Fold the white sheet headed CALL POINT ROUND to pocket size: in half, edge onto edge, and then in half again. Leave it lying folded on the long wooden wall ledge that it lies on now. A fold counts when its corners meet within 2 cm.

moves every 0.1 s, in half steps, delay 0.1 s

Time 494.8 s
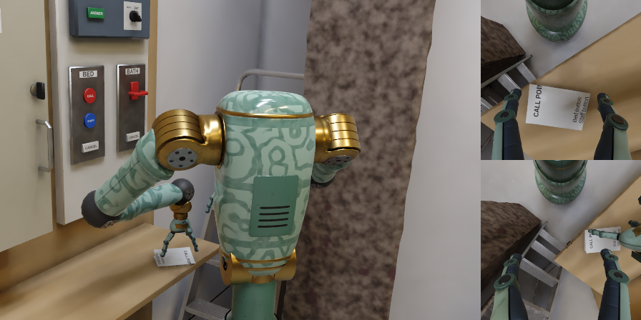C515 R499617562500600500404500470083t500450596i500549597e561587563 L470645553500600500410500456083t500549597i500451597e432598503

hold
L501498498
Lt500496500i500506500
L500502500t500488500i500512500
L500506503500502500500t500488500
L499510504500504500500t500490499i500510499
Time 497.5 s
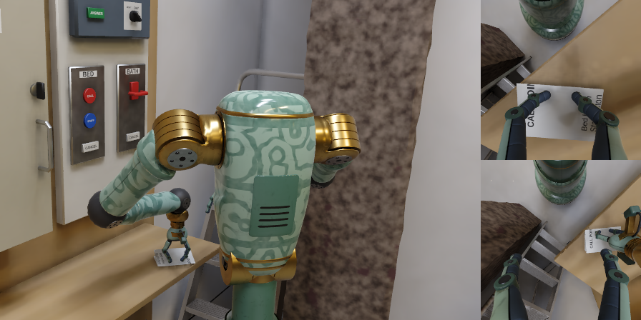C515 R499617562500600500404500470083t500450596i500549597e561587563 L468655558500600500406500466023t500517597i500484597e435600505

L503512497
L501508498
hold
L497504500
L492504503i500499501
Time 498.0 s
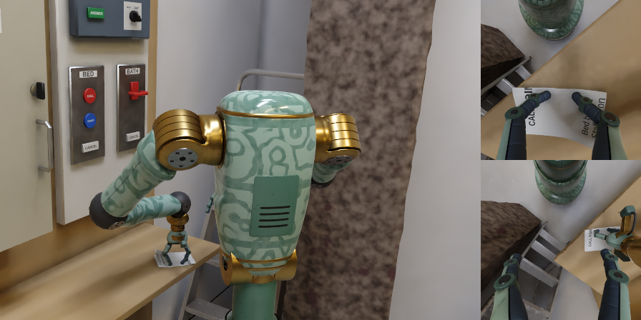C515 R499617562500600500404500470083t500450596i500549597e561587563 L468657558500600500406500466023t500517596i500484596e436600505

L485504505i500499501
L481504507
L477504509
L475504510
L478504510
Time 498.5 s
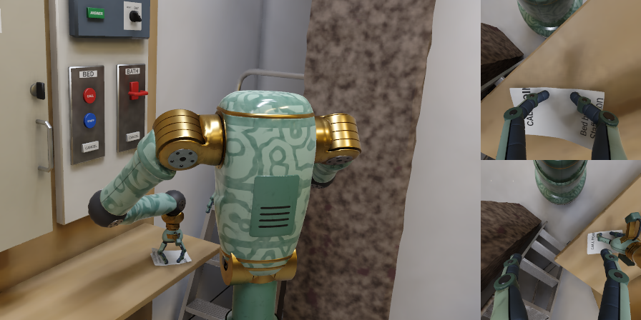C515 R500617562500600500404500470083t500450596i500549597e561587563 L463656561501600500406501466023t500515596i500482597e435599506

L483504507t500503501
L490506502
Lt500506501i500499501
Lt500507501
Lt500508501i500498501
Lt500508501
Lt500511501i500494501
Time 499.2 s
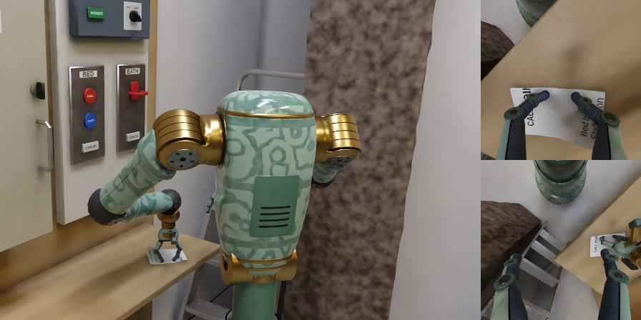C515 R500617562500600500404500470083t500450596i500549597e561587563 L461657562501600500406501466025t500518596i500483596e434598507

Lt500511501i500493501
Lt500511501i500492501
Lt500511501i500491501
Lt500512501i500490501
Lt500512501i500488501
Lt500513501
Li500487501
Lt500516501i500484501
Lt500516501i500484501
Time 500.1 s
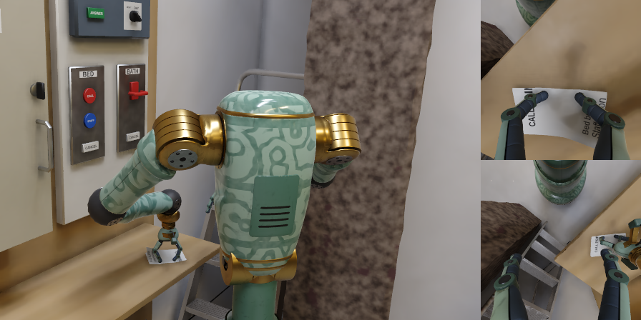C515 R500617562500600500404500470083t500450596i500549597e561587563 L461657562500600500406500466031t500522596i500480596e435598507

Li500485501
Lt500515500
Lt500517499i500486500
Li500485500
Lt500519498i500482499
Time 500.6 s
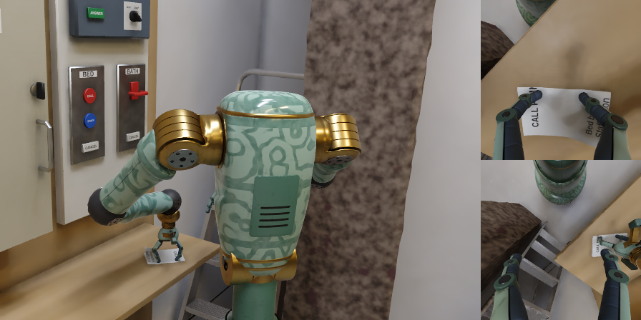C515 R500617562500600500404500470083t500450596i500549597e561587563 L461657562500600500406500466045t500530596i500474596e434598507

hold
Lt500509498i500480498
Lt500503500
Lt500500501i500488498
Lt500492502i500495499
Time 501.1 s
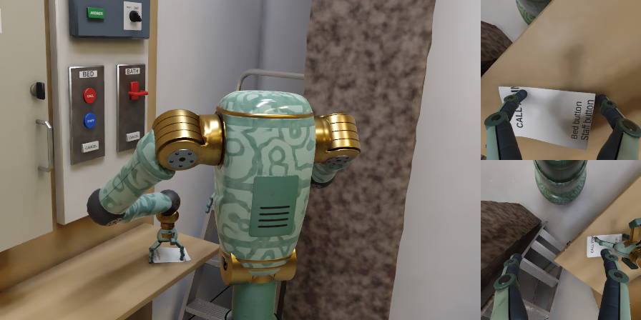C515 R499617562500600500404500470083t500450596i500549597e561587563 L461657562501600500406501466081t500546594i500454595e434598506

Lt500491502i500501500
L501500498t500489502i500505502
Lt500489502i500507502
Lt500488501i500509502
Lt500488501i500510502
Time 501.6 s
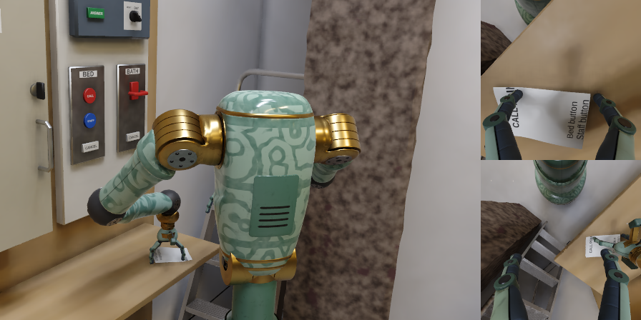C515 R499617562500600500404500470083t500450596i500549597e561587563 L460657562500600500406500466074t500540596i500455595e434598507

Lt500489500i500510501
Lt500495502i500511503
Lt500491502i500520502
Lt500485501i500529500
hold
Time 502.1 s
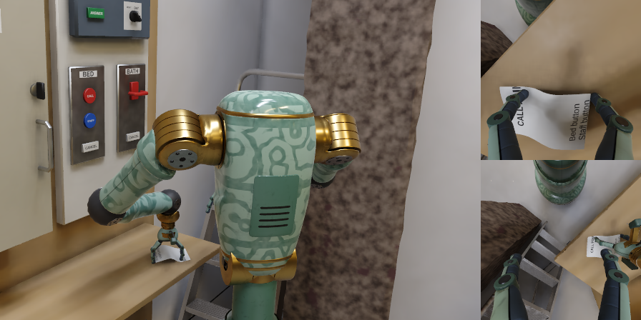C515 R500617562500600500404500470083t500450596i500549597e561587563 L461657562500600500406500466059t500535597i500465597e434598507

Lt500487499i500521498
Li500511499
Lt500492499i500504500
Lt500497500i500496501
Lt500507501i500485502
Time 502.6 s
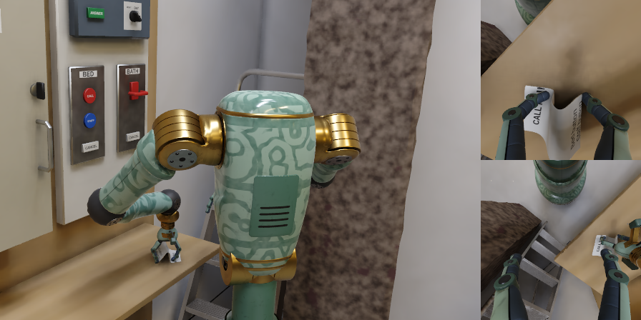C515 R499617562500600500404500470083t500450596i500549597e561587563 L461657562500600500406500466034t500527596i500483595e434598507

Lt500513500i500478501
Lt500514500i500477501
Lt500511498i500477499
Lt500505499i500478498
Lt500501500i500482498
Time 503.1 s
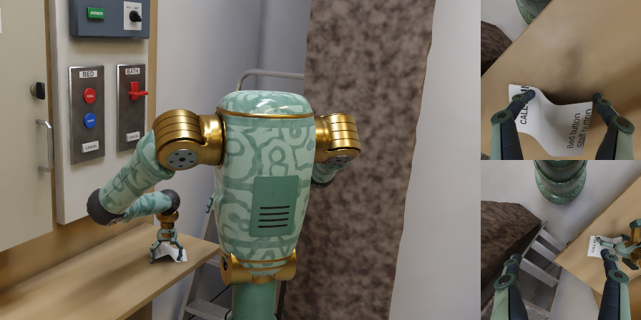C515 R499617562500600500404500470083t500450596i500549597e561587563 L460657562501600500406501466073t500543596i500459596e434598506

Lt500498501i500489498
Li500496499
Lt500499501i500498500
Li500500501
Lt500501501i500500501
Li500501501
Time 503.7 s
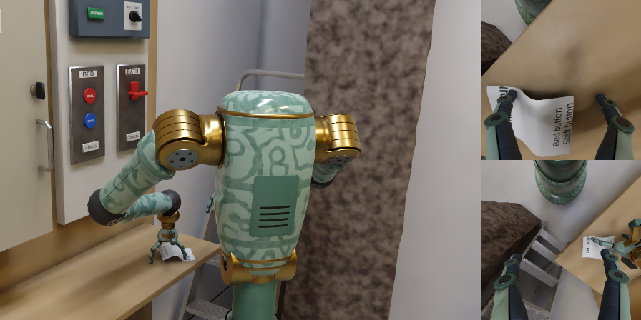C515 R500617562500600500404500470083t500450596i500549597e561587563 L461657562500600500406500466083t500545597i500448595e435598507

Lt500504500i500500501
Lt500505500
Li500501501
Lt500502500i500503502
L501498496t500502499
L501486496i500504502
L502472494i500504502
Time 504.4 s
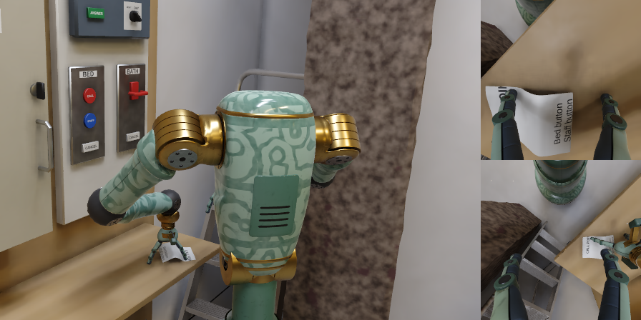C515 R499617562500600500404500470083t500450596i500549597e561587563 L461656562500600500406500466083t500551596i500449596e434598506

L505458486t500499500
L507450480i500501500
L508456478t500499501
L509468481
L506482487
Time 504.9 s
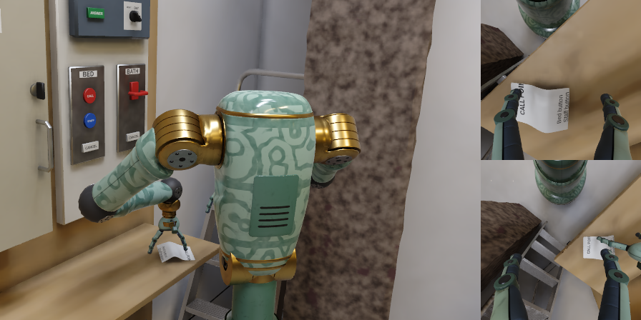C515 R499617562500600500404500470083t500450596i500549597e561587563 L462646558500600500406500466083t500550596i500451597e430595504

hold
hold
L501498498
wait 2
L504498501t500496500i500506500
L506500505500502500500t500488500i500512500
L508500509i500511500
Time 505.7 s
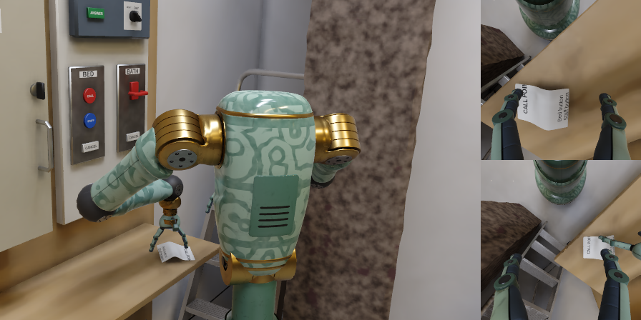C515 R499617562500600500404500470083t500450596i500549597e561587563 L463645558500600500406500466077t500545597i500457597e430595504

L509500514502502501500t500490499i500510499
L513500519t500493499i500509499
L514502523500502500500t500494500i500504500
L516504524t500495500i500504500
L516504524500502500500t500502501i500507500
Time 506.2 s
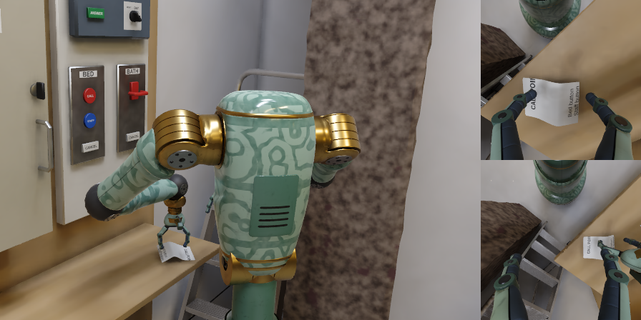C515 R499617562500600500404500470083t500450596i500549597e561587563 L466646563500600500405500468052t500532597i500469597e434596509

L516504524t500502500i500502500
L514506523t500498500
L513506519500502500500i500504500
L511506518t500491499i500513498
L508506512t500499500i500499500
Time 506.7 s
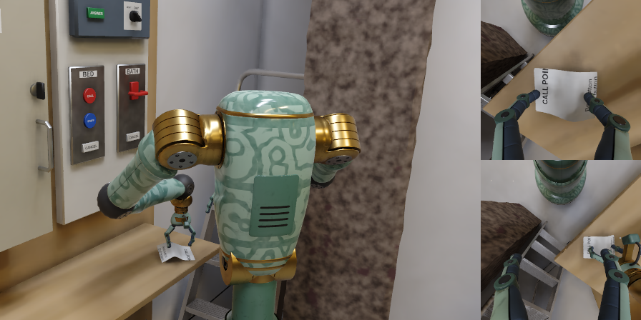C515 R499617562500600500404500470083t500450596i500549597e561587563 L469648570500600500405500469042t500529597i500476596e439597514

L505508507500502500500t500501500
L503512503
L503516500i500496500
L500518497
L500516497
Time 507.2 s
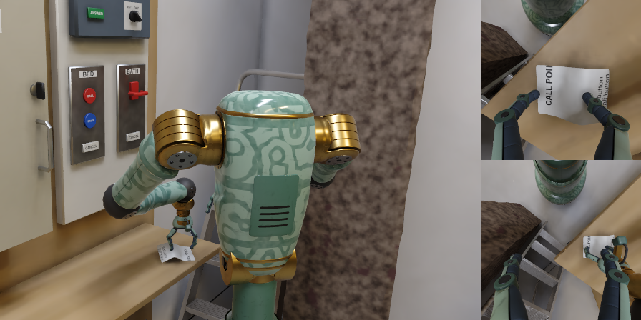C515 R499617562500600500404500470083t500450596i500549597e561587563 L470652571500600500404500470048t500530597i500471597e441598515

L501514498
L501514498
L501512498
L503512497
L501510496
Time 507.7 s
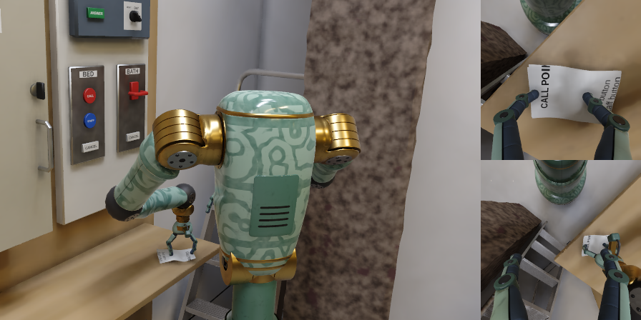C515 R499617562500600500404500470083t500450596i500549597e561587563 L470656571500600500405500470048t500530597i500471597e442599515

L500508497
hold
L501502498
L500496497
L500486497
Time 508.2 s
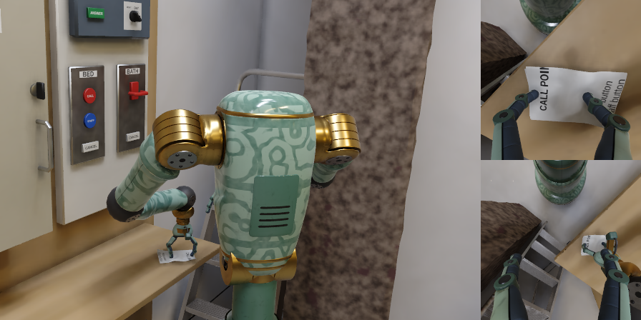C515 R499617562500600500404500470083t500450596i500549597e561587563 L470656571500600500404500470048t500530597i500471597e442599515

L502474494
L503466487
L508464473
L512470462
L509482471
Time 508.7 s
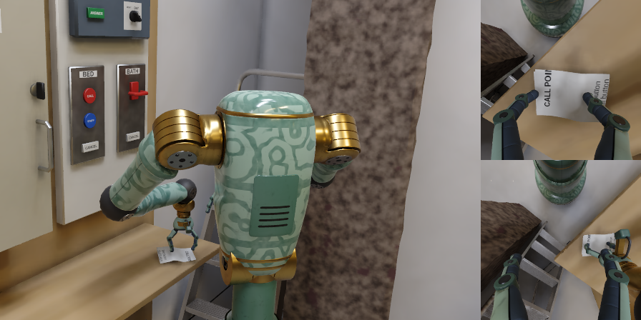C515 R499617562500600500404500470083t500450596i500549597e561587563 L471649566500600500404500470049t500530597i500471597e438598512

hold
hold
L501498498
Lt500506500i500494500
L493494496t500516500i500482500
L480490496t500517500i500481500
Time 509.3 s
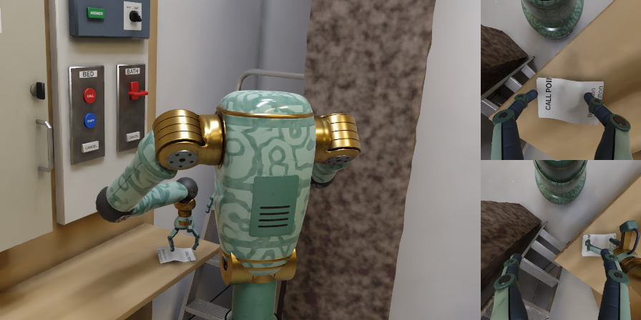C515 R499617562500600500404500470083t500450596i500549597e561587563 L471648564500600500405500470062t500537597i500464597e437598511

L471488493
L467488492t500506499
L463488491
L460488491
L460490491
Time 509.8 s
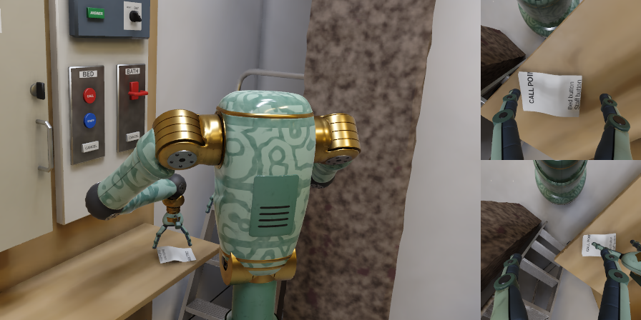C515 R499617562500600500404500470083t500450596i500549597e561587563 L462645563500600500405500470083t500550596i500450597e432595507

L460490491
L458490490
L458492490
L463494491
L467494492
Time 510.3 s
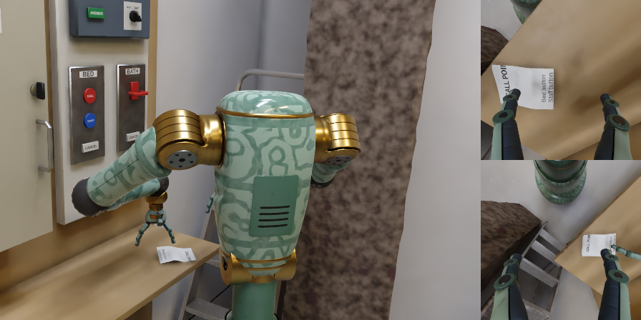C515 R499617562500600500404500470083t500450596i500549597e561587563 L450643561500600500405500470083t500550596i500450597e426591503

L471496493
L477498493
L485498495
hold
hold
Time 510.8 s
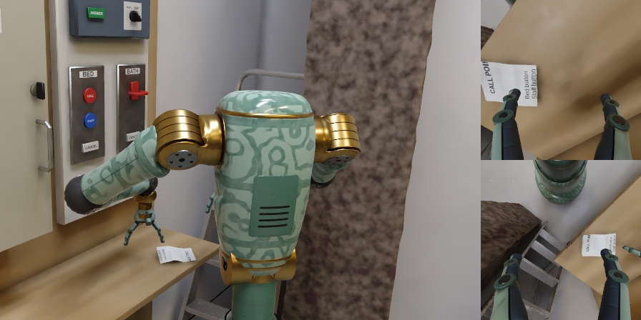C515 R499617562500600500404500470083t500450596i500549597e561587563 L445643560500600500405500470083t500550596i500450597e424590501

hold
L516486490
L531474482
L545462476
L555454471
L556452469
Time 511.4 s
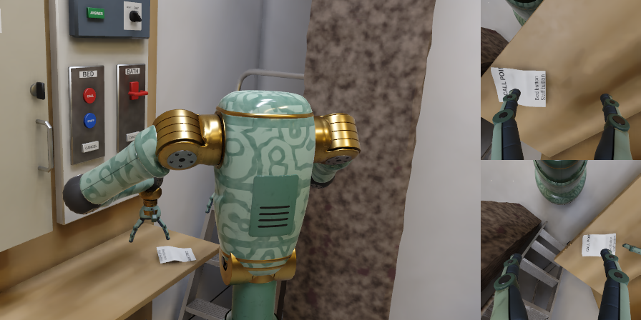C515 R499617562500600500404500470083t500450596i500549597e561587563 L452637556500600500405500470083t500550596i500450597e423589500

L552456471
L541466477
L530476484
L518486492
hold
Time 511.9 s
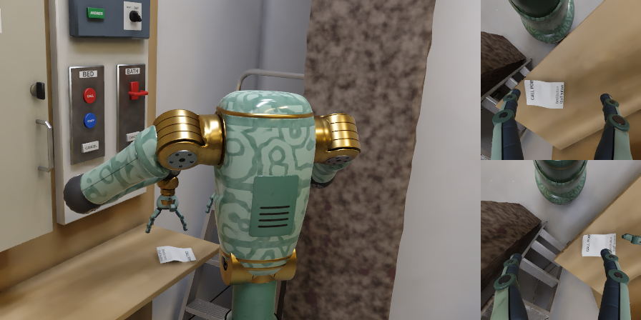C515 R499617562500600500404500470083t500450596i500549597e561587563 L463628550500600500405500470083t500550596i500450597e424590501

hold
hold
hold
hold
hold
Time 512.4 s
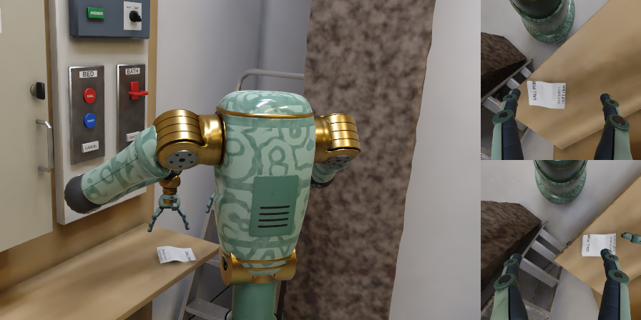C515 R499617562500600500404500470083t500450596i500549597e561587563 L463628550500600500405500470083t500550596i500450597e424590501

hold
hold
hold
hold
hold
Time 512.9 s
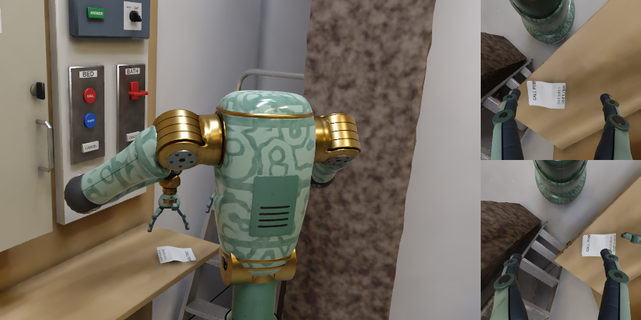C515 R499617562500600500404500470083t500450596i500549597e561587563 L463628550500600500405500470083t500550596i500450597e424590501

done
